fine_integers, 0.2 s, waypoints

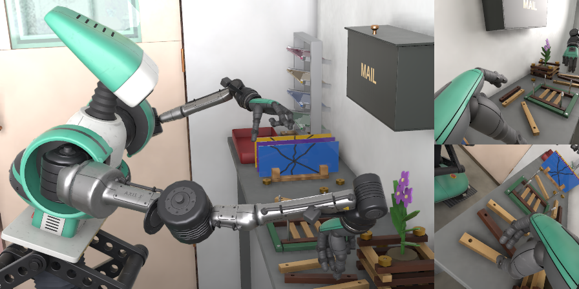R 653 -263 56, 0 0 -100, -36 93 0, 19, tips 15 31 124, 24 66 125, 6 64 125, -10 40 65, -21 39 59. L 524 318 178, 10 -70 -70, -85 30 -42, 96, tips 15 12 123, 24 -105 124, 6 -106 125, -10 -40 66, -21 -39 60. Base. Camera 552 -1305 641, -11 95 -29, 99 10 -4
65350,-26264,5585,-5691,30889,65,1874,1519,3140,12373,2357,6582,12490,622,6448,12462,-977,4004,6527,-2148,3911,5874,52395,31762,17831,13596,-22818,10228,9600,1507,1228,12299,2370,-10541,12434,592,-10614,12531,-1020,-3995,6611,-2125,-3862,5975,0,0,0

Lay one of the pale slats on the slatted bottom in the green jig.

65473,-26317,2860,-5592,31008,1408,3062,1516,2432,12412,2356,6923,12535,621,6956,12517,-979,4003,6678,-2135,3883,6002,52391,31792,17816,13731,-22838,10171,9600,1502,1195,12310,2374,-10542,12433,546,-10616,12531,-1021,-3985,6659,-2092,-3860,5955,0,1,0
